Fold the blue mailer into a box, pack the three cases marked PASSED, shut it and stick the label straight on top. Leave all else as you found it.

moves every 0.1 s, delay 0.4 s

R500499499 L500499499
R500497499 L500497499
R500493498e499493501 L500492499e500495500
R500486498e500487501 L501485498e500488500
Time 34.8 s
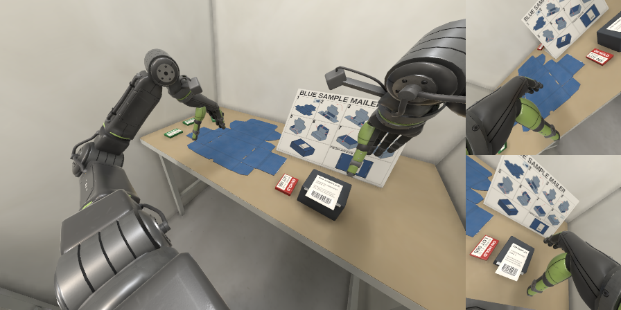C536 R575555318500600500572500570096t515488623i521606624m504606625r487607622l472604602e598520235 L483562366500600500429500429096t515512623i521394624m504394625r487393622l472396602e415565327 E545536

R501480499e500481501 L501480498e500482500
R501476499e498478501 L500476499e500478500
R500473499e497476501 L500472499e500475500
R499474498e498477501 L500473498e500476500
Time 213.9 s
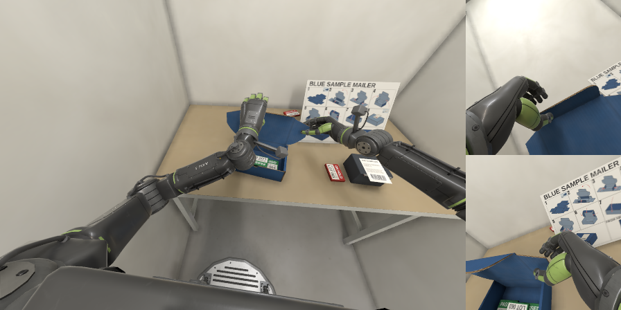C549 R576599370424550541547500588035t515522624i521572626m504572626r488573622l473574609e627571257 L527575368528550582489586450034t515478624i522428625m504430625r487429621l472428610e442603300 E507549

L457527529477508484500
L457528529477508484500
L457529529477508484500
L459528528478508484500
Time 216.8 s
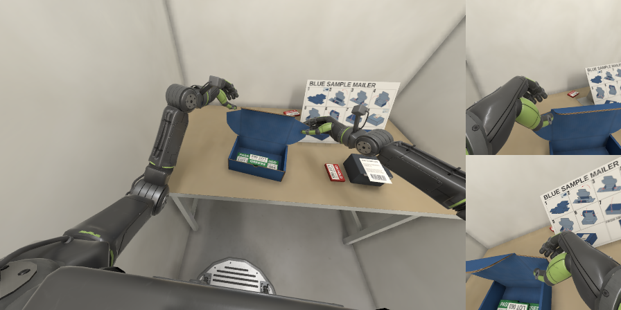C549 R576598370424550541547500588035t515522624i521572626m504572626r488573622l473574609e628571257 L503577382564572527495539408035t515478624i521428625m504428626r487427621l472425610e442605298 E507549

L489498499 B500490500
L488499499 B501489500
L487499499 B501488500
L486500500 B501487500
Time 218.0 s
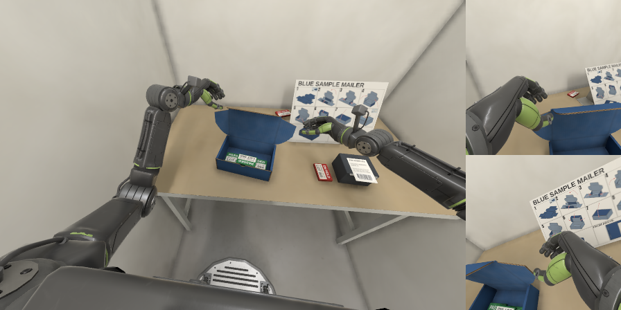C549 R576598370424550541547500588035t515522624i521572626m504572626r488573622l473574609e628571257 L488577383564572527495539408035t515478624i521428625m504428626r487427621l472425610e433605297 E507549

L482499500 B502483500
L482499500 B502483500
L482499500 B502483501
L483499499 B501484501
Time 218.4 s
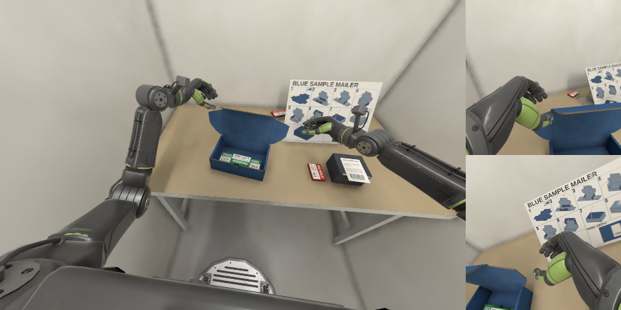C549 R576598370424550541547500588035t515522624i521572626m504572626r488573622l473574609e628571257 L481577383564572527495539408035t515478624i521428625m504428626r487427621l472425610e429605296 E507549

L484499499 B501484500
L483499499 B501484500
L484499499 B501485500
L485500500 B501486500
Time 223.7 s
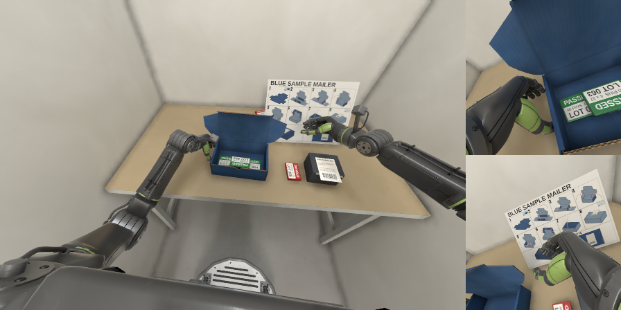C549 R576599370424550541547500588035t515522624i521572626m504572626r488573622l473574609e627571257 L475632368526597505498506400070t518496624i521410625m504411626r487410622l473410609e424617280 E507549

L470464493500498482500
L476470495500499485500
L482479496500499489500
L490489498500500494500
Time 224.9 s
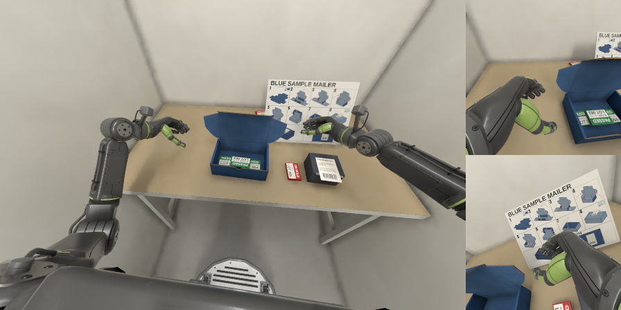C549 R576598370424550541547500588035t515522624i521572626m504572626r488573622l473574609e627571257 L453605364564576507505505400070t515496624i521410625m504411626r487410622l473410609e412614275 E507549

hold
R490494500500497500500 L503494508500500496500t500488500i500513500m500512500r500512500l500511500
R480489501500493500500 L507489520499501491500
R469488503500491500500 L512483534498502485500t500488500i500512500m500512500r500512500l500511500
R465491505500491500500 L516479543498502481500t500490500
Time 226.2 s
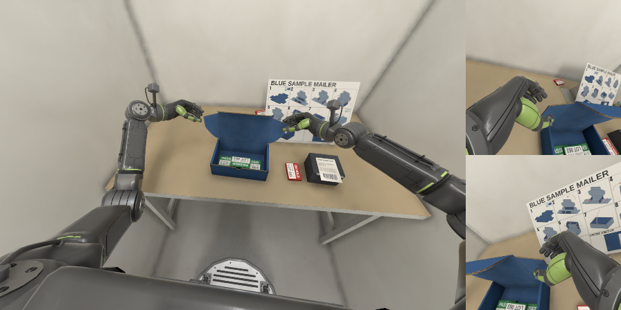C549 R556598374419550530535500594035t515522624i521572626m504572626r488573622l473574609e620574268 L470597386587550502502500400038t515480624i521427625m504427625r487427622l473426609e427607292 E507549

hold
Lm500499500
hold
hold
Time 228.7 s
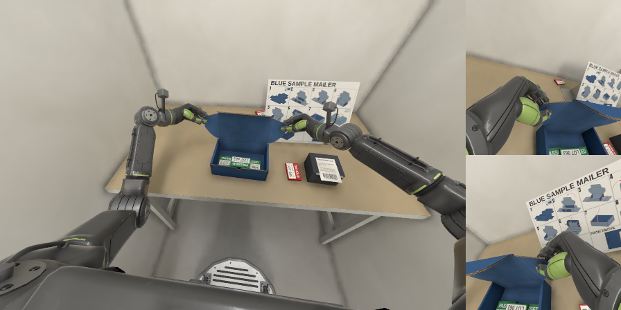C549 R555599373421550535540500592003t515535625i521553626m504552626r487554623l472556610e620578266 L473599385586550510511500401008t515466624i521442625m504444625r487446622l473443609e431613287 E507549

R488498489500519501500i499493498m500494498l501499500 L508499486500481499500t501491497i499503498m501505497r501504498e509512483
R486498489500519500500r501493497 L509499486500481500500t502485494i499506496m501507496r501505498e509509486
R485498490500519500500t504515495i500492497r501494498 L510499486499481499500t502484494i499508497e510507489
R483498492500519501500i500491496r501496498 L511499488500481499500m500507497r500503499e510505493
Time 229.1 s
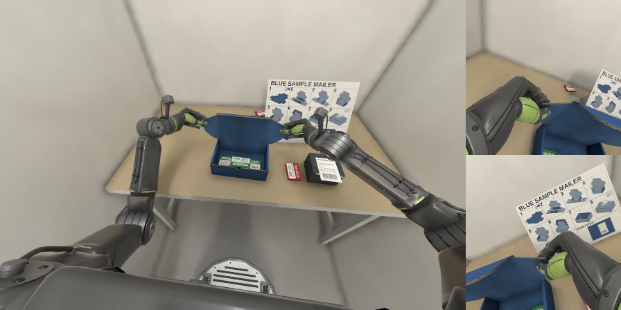C549 R553600369433551554563500578000t513537624i521550624m504553625r487555623l472550610e615590264 L473599381580550532537500407002t515463624i521448626m503446626r487445622l473447609e435620278 E507549

R482498493500519501500 L513499489500481499500e511503497
R481498494500519500500 L515500489499481500500i500508496l500501500e513501502
R479499496500519500500i498490496m501496498r500499500 L516500491499481500500i500509496e514498507
R478499498500518500500 L518500493500482499500e515496510
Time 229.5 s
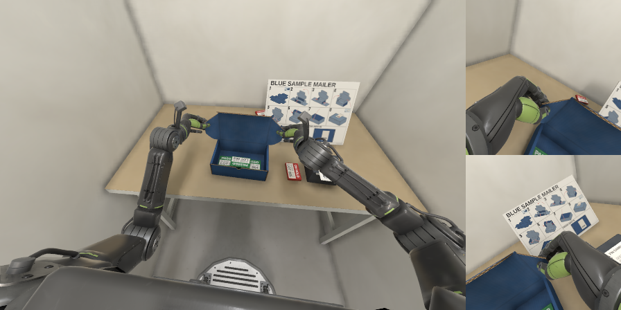C549 R550599366451550571582500557000t514538624i521551625m504551625r487552622l473549610e605598269 L476599376568550553561500421000t515461623i521448624m504447625r488447621l473450609e438624273 E507549

R479500497500515500500 L517502492500484499500e513496509
R482503494501512499500 L515504490501487500500e508497507
R487507488502506499500 L509508486502493500500e494500500
R491511483503501499500t501515494m500498499r500499500e492516488 L502512483503498500500e481503492
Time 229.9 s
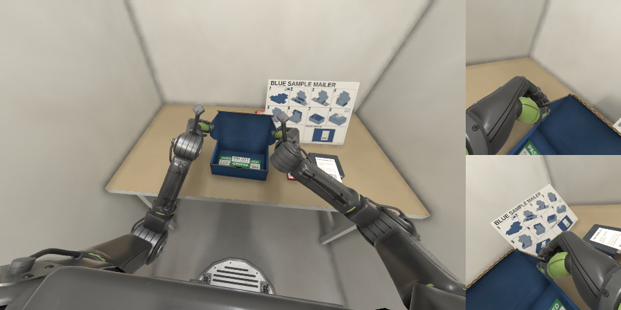C549 R544599364473549583595500531000t515538624i521552625m504551625r488550621l473549610e588604278 L481599373551550570581500441000t516461623i521447624m503448625r487449621l473450609e444623275 E507549

R494515481503498499500e496522478 L498515482504502499500e477506484
R495517482504496499500e499522474 L497517483504503499500e479507479
R497519483504495499500e503520472 L495519485504504500500
R498520485503495499500e508515475 L495521487504504500500t499484494i498508497m501504498
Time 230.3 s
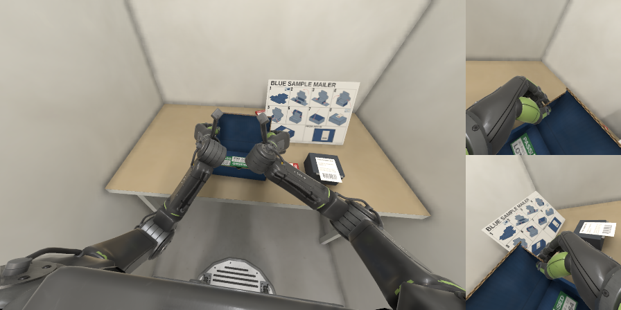C549 R540601361487546588599499515000t516538624i520553626m504551625r488550621l473549610e581607278 L485601369539547579589501455000t517462624i522447625m503449625r488449621l473451609e442623275 E507549

R499519488502495499500 L496519491504504500500
R499515492501496499500t499514495i500487494m500496498r500499500 L498514494502504500500
R498509496500497499500 L499509498
L499505500500501501500
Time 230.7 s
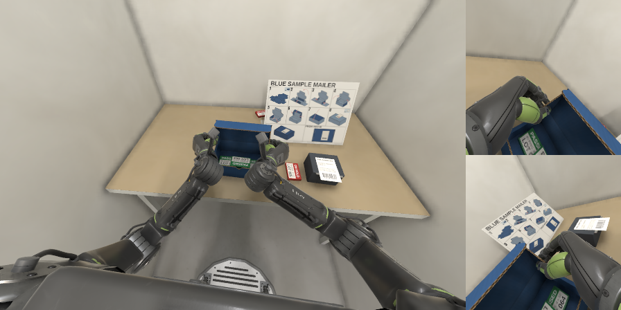C549 R539607354484540590598497519000t516538624i520553626m504551625r488549621l473549610e582616268 L483607362543541581588504452000t517462624i522448624m503449625r488449621l473451609e433626266 E507549

R497504500
hold
L499499500500500500500
hold
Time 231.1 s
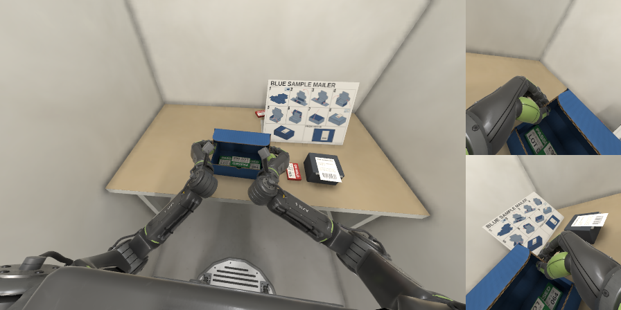C549 R539611351481537591597495522000t516538624i521552625m504551625r488548621l473549610e584617264 L482611359546537580586505449000t516462624i520448625m504448625r488449621l473451609e429627262 E507549

hold
hold
Lt499486494i500507497
Lt500493498i500503499m500502499
Rt498514495m500497499r500499500 L500500500t500501500i500499500m500499500
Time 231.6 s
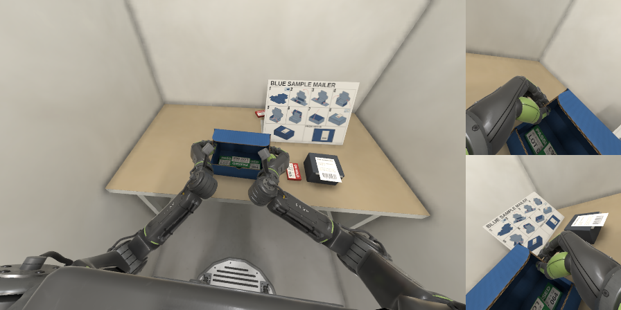C549 R539611351481537591597495522000t516538624i521552625m504551625r488548621l473549610e584617264 L482611359546537581586506449000t516462624i520448625m504449625r488449621l473451609e429627262 E507549

Lt500502500i500497500m500497500r500497500l500497500
L500500500t500504500i500495500m500495500r500495500l499495500
Lt500513500i500485501m500488500r500487500l499480501
Lt499524500i500477501m500477501r500476501l500475501
Lt499519500m500481500l500476500
Rt497514494i499487494r500499500 Lt499511500i501488500m500486500r500486501
Lm500493500r500493500l500492499
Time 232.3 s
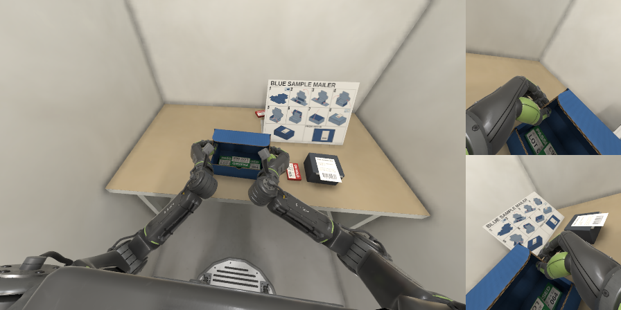C549 R539611351481537591597495522000t516538624i521552625m504551625r488547621l473549610e584617264 L482611359546537581586506449010t516467624i520441625m504443625r488444621l472444610e429627262 E507549

Lm500496500
Ri497488495r500499500 Li500499500
hold
L499500500
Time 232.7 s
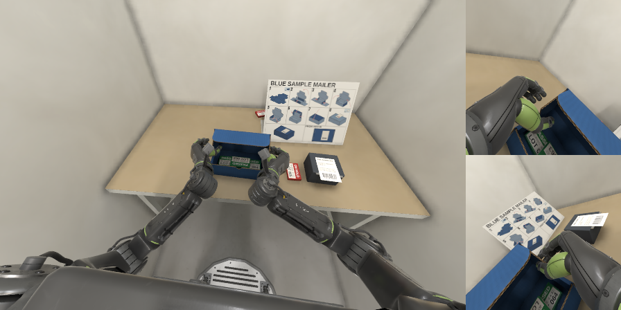C549 R539611351481537591597495522000t516538624i522552625m504551625r488547621l473549610e584617264 L482611359546537581586506449049t515486624i521422626m504423625r487423622l472420610e429627262 E507549

Rt497514495i500486494r500499499 L499502500499500500500
L498500495
L496496489
Ri497489495 L491494487499502503500
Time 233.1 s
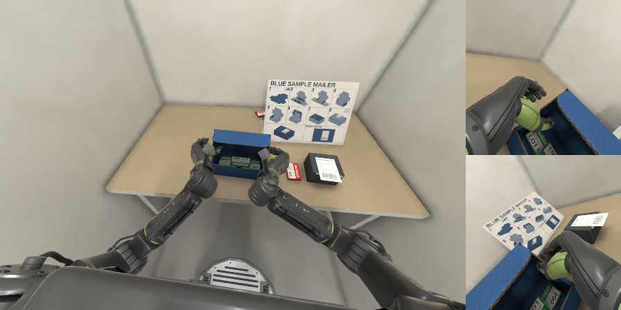C549 R539611351481537591597495522000t515538623i520552625m504551625r488546621l473549610e584617264 L482611359546537581586506449050t515486624i521421626m504421625r487420622l472418609e429627262 E507549

L488493490497505507500
Ri497488494m501498499 L484494499494510512500
L482496508491515517500e460477521
L481497514490517521500e457469527
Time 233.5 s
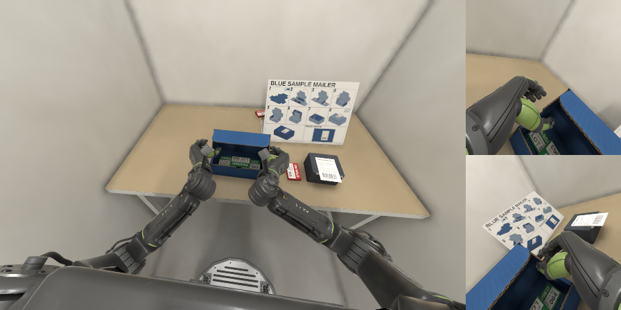C549 R539611351481538591597495522000t516537624i523552625m504550625r488545620l473549610e584617264 L480611356546539580585506448050t515486624i521421626m504421625r487420622l472418609e427626260 E507549

L482497515490517522500e461466527
L482497515490517522500
L483497515489518522500
L490492514490518522500
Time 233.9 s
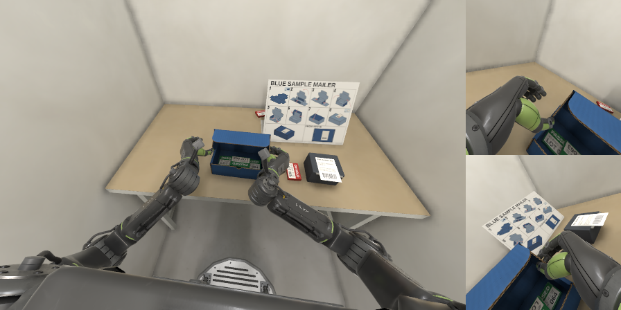C549 R539611351481538591597495522000t516537624i523552625m505551625r488545620l473549610e584617264 L473610358548559565571518431050t515486624i521421626m504421625r487420622l472418609e412618267 E507549

L499484512491519521500
L514471509492520521500
Ri497486494m500498499 L528458506493521520500
L539454502493521519500
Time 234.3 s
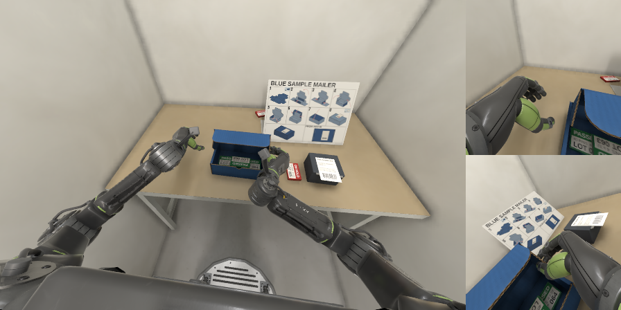C549 R540611351482538591597495522000t516538624i523552625m505551625r488545620l473549610e585617264 L466609364538582543543525413050t515486624i521421626m504421625r487420622l472418609e401603278 E507549

L543459498492520518500
L546475489490517517500
L549492480488513515500
L541506481486508512500
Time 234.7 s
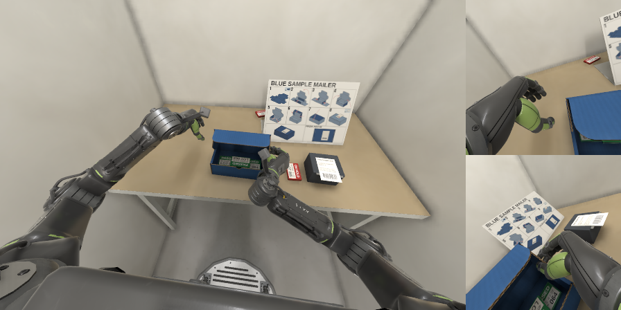C549 R539611351482538591597495522000t515537624i522552625m505551625r488545620l473549610e585617263 L475594366522595523508522403050t515486624i521421626m504421625r487420622l472418609e408590297 E507549

L528513488484504508500
L513515494485502505500
L504512499489501502500
L500507500494500501500
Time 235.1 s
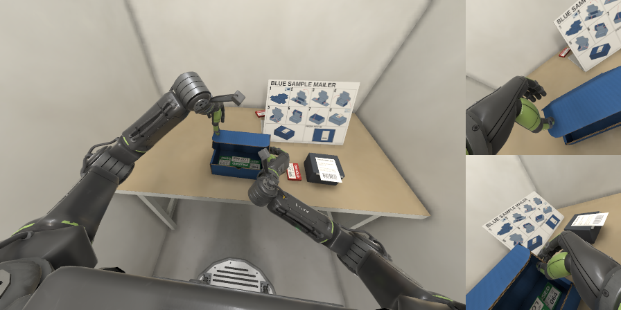C549 R539611351481537591597495522000t515537624i521552625m505551625r488545620l473549610e584617263 L493590359503600502486503401050t515486624i521421626m504421625r487420622l472418609e427581310 E507549

L499503500
Lt501499500
R498501500
Rt498513495i498488494m500499499
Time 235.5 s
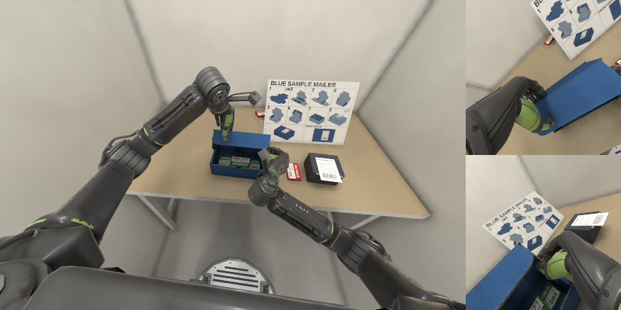C549 R539611351481538591597495522000t515537624i521552625m505551625r488545620l473549610e584617263 L497595358498599486484486402051t514486624i521421626m504421625r487420622l472418609e433580312 E507549

Rt499506498i499494498m500499500
Rt500499500i501500500m500501500 Lt501498500
Rt500497500i501503500m500503500r500503500l500503500
Rt500496500i501505500m500505500r500505500l500505500
Rt500487500i501518501m500516500r499523502l499517501
Rt500489500i500518500m500515500r499520502l499522500 Lt500498500
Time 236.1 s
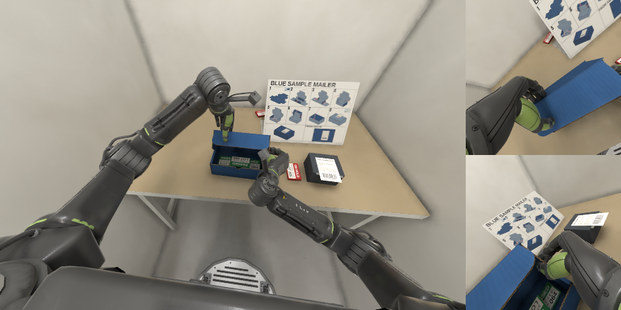C549 R539612351481538591597495522001t515536624i521552625m505551625r488545620l473549610e584617263 L497595358497599485485485402051t515487624i521420626m504420625r487420622l472418609e433580312 E507549

Rt500493500i499512500m500512500r500514501l500513500
Ri499503499r501507500l501506499 Li500501499
Ri500499500l501502499
L500499499t500498500
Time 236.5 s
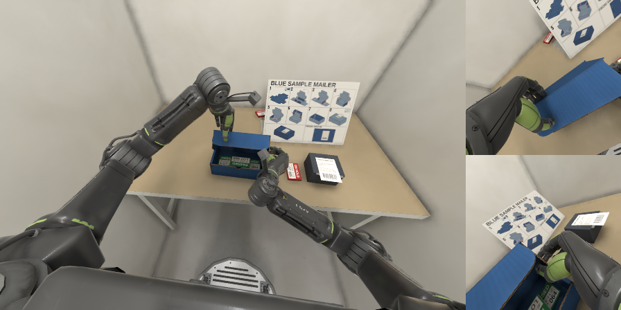C549 R539612351481538590597495523024t515526624i522567626m505564625r487563622l472564610e584617263 L497595358497599485485485402051t516486624i521420626m504420625r487420622l472418609e433580312 E507549

hold
Lt499498500
R501497494 L500500498i500500501
R503494487 L500501498502500499500
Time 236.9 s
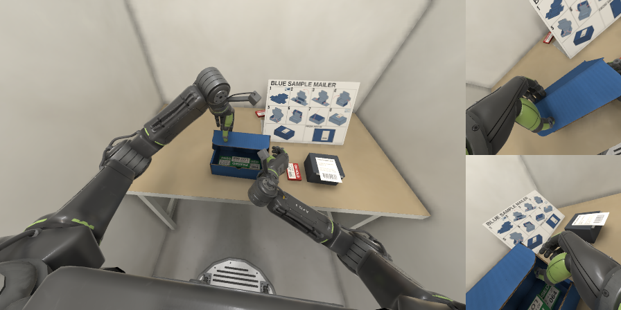C549 R539612351481539590597495523030t515525624i521570625m505569625r488569622l473571609e584617263 L497595358497599485485485402050t515486624i521421625m504420625r487420622l472418609e433580312 E507549

R506491482500499500500 L499504497507500499500e490505496
R509490480500498500500 L499508495513500498500e484510492
R513491485497493499500 L499511493516500497500i500501500
R517493492495487498500 L499513493517500497500
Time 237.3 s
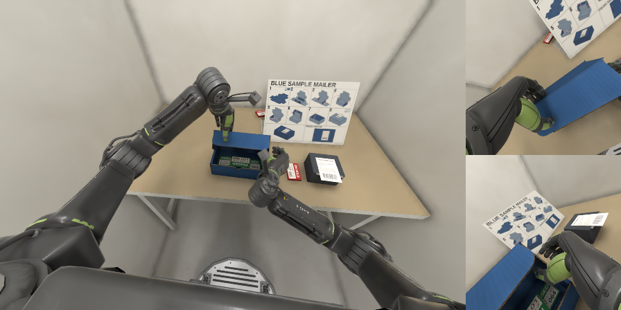C549 R539611348480539590597495523030t515525624i521570625m505569625r488570622l473571609e585617262 L497596357498599486485486402050t515485624i521420625m504420625r487420622l472418609e433580312 E507549

R519494496494484498500 L499516496517500497500t500499500
R521495497494483498500e547472486 L500519498516500497500
R521494498494482498500e547466485 L500520499512500498500
R520494498493482498500e544463483 L500521500508500499500
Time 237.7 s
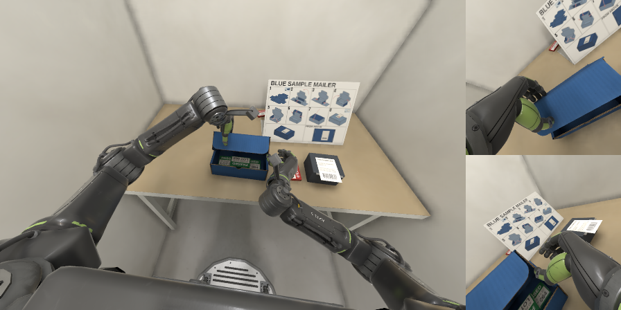C549 R544608343472542586594495534030t515525624i521570625m505569625r488570622l473571609e596614257 L497599357501600508484508402049t515485624i521421626m504420625r487420622l472418609e426586308 E507549

R520495498493483498500e539461482 L499521499507499499500t501500500
R520495498494484497500e534460482 L498520495509499498500
R520496495496487493500 L497520493508500498500
R519496492500491489500 L497520492506500499500
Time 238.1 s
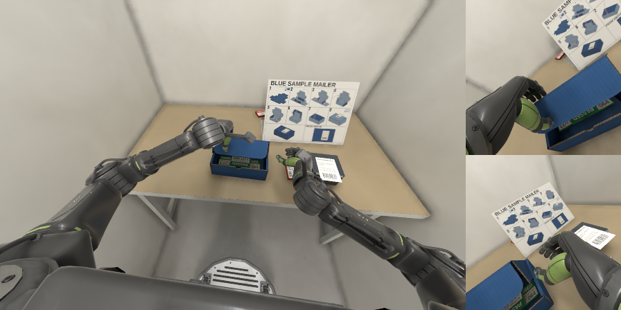C549 R552606341452551571582496557030t515525624i521570625m505569625r488570622l473571609e615601251 L497607357504597525485526405050t514485624i521421626m504420625r487420622l472418609e421592303 E507549

R518498491502495485500 L498517491501500500500t501497500
R518500490503497483500 L498514489495500501500t501498500i500501500
R519500489504498482500 L499509487490500502500t501493500i500503500r500505500l500505500
R519500489505498482500 L500503485488500502500t500490499i500505499m500505499
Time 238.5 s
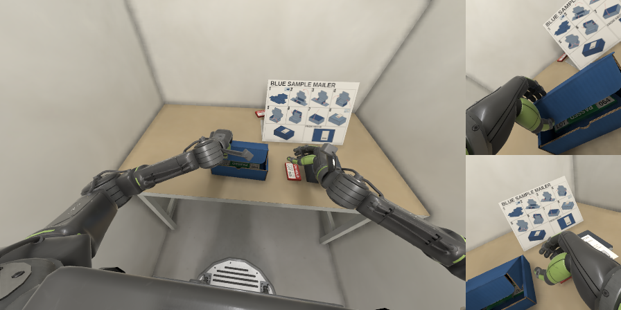C549 R560605339445559559570494571030t515525624i521570625m505569625r488570622l473571609e625589245 L496614356506594535485535408053t515488624i521420626m504420625r487420622l472418609e418597298 E507549

R519499488505498482500 L503501485486501502500m500505499
R518500488505498482500 L506502487484501502500t499502500i500501500m500504500r500498500l500498500
R518500488505498482500 L508503491484500503500r500495500l500496500
R518500489505498481500 L509503494485500503500i500498501e517494512
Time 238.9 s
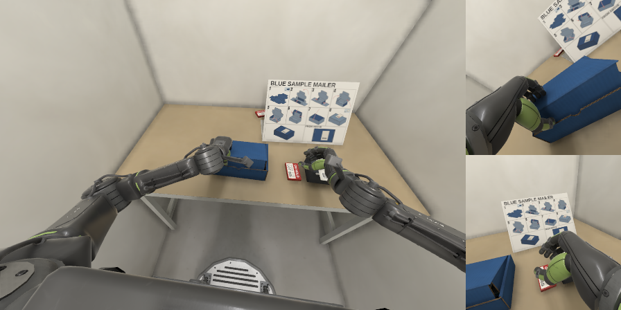C549 R570606334461569560562471573030t515525624i521570625m505569625r488570622l473571609e630580236 L496619350504597525485526404050t516484624i521420625m504417626r487424622l472422609e418599296 E507549

R518500489505498482500 L508506496489500502500t500502500i500499500m501503500
R518500489505498482500 L506508498493500501500
R518500488504498482500 L504507498496500500500
R518500488504498482500 L502505498498500500500
